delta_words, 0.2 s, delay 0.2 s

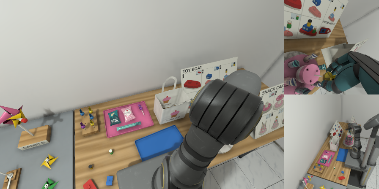R 415 518 358, 1 96 -27, 75 17 64, 18, tips 13 22 104, 18 53 106, 4 52 105. Base. Camera 772, 0 75 66, 100 0 0

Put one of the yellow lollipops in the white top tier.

R left 1 down 2 near 11 tipnear 2 tipleft 5 close 15t500504499i500496499m500498499 B500500500
